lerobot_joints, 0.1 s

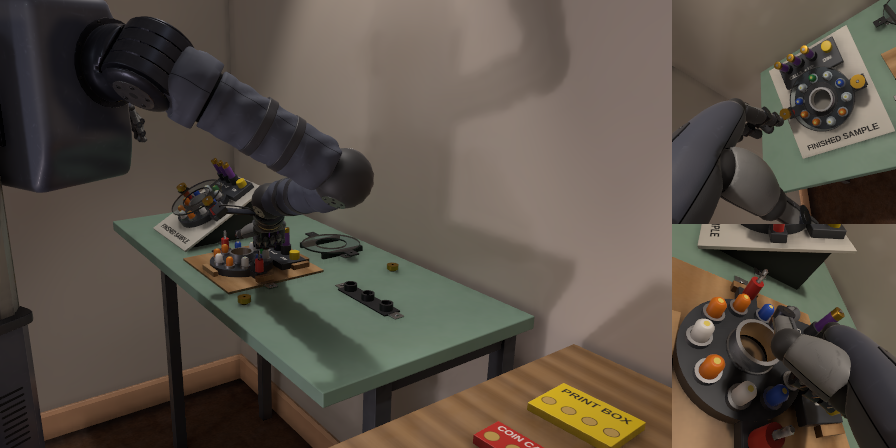R joints 48 41 -87 100 21 -33 46, 503 -72 28, 13 11 -99, 75 63 17, 0, tips 55 91 68, 20 42 64, 5 40 64, -10 38 58, -24 37 54. L joints 40 81 -39 129 63 -65 38, 461 315 273, 1 0 -100, -99 17 -1, 96, tips 15 12 123, 21 -106 124, 4 -106 125, -13 -107 122, -28 -104 102. Torso joints 781. Base. Camera -576 -920 526, 82 49 -29, 52 -85 1
{"right_j1.pos": 48.3, "right_j2.pos": 41.0, "right_j3.pos": -86.9, "right_j4.pos": 100.1, "right_j5.pos": 20.9, "right_j6.pos": -32.8, "right_j7.pos": 45.6, "right_grip.pos": 0, "right_thumb_x.pos": 55.0, "right_thumb_y.pos": 90.6, "right_thumb_z.pos": 67.7, "right_index_x.pos": 20.4, "right_index_y.pos": 41.7, "right_index_z.pos": 63.7, "right_middle_x.pos": 5.3, "right_middle_y.pos": 40.2, "right_middle_z.pos": 63.7, "right_ring_x.pos": -9.6, "right_ring_y.pos": 37.9, "right_ring_z.pos": 58.4, "right_little_x.pos": -23.9, "right_little_y.pos": 37.1, "right_little_z.pos": 54.2, "left_j1.pos": 40.0, "left_j2.pos": 80.7, "left_j3.pos": -39.1, "left_j4.pos": 128.5, "left_j5.pos": 63.0, "left_j6.pos": -65.0, "left_j7.pos": 38.4, "left_grip.pos": 100, "left_thumb_x.pos": 15.1, "left_thumb_y.pos": 12.0, "left_thumb_z.pos": 123.1, "left_index_x.pos": 21.1, "left_index_y.pos": -105.7, "left_index_z.pos": 124.2, "left_middle_x.pos": 4.0, "left_middle_y.pos": -106.2, "left_middle_z.pos": 125.3, "left_ring_x.pos": -12.5, "left_ring_y.pos": -106.9, "left_ring_z.pos": 121.5, "left_little_x.pos": -28.1, "left_little_y.pos": -104.4, "left_little_z.pos": 102.2, "t1.pos": 780.8, "forward.pos": 0.0, "left.pos": 0.0, "turn_left.pos": 0.0}

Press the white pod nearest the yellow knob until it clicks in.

{"right_j1.pos": 48.3, "right_j2.pos": 40.8, "right_j3.pos": -87.4, "right_j4.pos": 99.5, "right_j5.pos": 20.4, "right_j6.pos": -32.1, "right_j7.pos": 46.0, "right_grip.pos": 0, "right_thumb_x.pos": 54.8, "right_thumb_y.pos": 90.6, "right_thumb_z.pos": 67.7, "right_index_x.pos": 20.4, "right_index_y.pos": 41.0, "right_index_z.pos": 64.0, "right_middle_x.pos": 5.4, "right_middle_y.pos": 40.2, "right_middle_z.pos": 63.0, "right_ring_x.pos": -9.6, "right_ring_y.pos": 37.9, "right_ring_z.pos": 58.4, "right_little_x.pos": -23.6, "right_little_y.pos": 37.6, "right_little_z.pos": 54.2, "left_j1.pos": 40.0, "left_j2.pos": 80.8, "left_j3.pos": -39.0, "left_j4.pos": 128.5, "left_j5.pos": 63.1, "left_j6.pos": -65.0, "left_j7.pos": 38.4, "left_grip.pos": 100, "left_thumb_x.pos": 15.1, "left_thumb_y.pos": 12.0, "left_thumb_z.pos": 123.1, "left_index_x.pos": 21.1, "left_index_y.pos": -105.7, "left_index_z.pos": 124.2, "left_middle_x.pos": 4.0, "left_middle_y.pos": -106.2, "left_middle_z.pos": 125.3, "left_ring_x.pos": -12.5, "left_ring_y.pos": -106.9, "left_ring_z.pos": 121.5, "left_little_x.pos": -28.1, "left_little_y.pos": -104.4, "left_little_z.pos": 102.2, "t1.pos": 779.9, "forward.pos": 0.1, "left.pos": 0.0, "turn_left.pos": 0.0}
